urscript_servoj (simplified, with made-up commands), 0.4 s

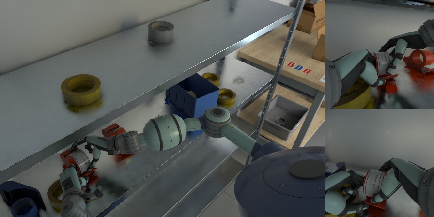R joints 89 16 -92 83 -146 41 -79, 692 107 64, 26 58 -77, 95 1 33, 83, tips 15 -2 124, 23 95 126, 6 98 125, -10 40 66. L joints 65 53 -73 106 18 -27 93, 658 132 35, 42 -60 -68, -87 -4 -50, 15, tips 16 -26 124, 16 -67 125, 7 -45 63, -10 -43 56. Torso joints 379. Camera 3 425 887, 53 -57 -63, -72 -70 3
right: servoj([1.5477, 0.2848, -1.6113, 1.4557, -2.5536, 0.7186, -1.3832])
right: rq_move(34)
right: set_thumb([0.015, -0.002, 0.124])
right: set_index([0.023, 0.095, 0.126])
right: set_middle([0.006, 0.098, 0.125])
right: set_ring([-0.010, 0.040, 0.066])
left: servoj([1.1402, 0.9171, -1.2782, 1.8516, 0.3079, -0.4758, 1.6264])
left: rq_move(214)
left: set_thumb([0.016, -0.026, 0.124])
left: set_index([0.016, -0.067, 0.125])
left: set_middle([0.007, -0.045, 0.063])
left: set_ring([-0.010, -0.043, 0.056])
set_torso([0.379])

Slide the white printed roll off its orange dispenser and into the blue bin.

right: servoj([1.5476, 0.2844, -1.6122, 1.4500, -2.5494, 0.7075, -1.3905])
right: rq_move(84)
right: set_thumb([0.016, 0.021, 0.124])
right: set_index([0.024, 0.088, 0.127])
right: set_middle([0.006, 0.091, 0.126])
right: set_ring([-0.010, 0.040, 0.064])
left: servoj([1.1473, 0.9186, -1.2877, 1.8514, 0.3249, -0.4815, 1.6225])
left: rq_move(254)
left: set_thumb([0.023, -0.055, 0.114])
left: set_index([0.020, -0.041, 0.116])
left: set_middle([0.007, -0.044, 0.063])
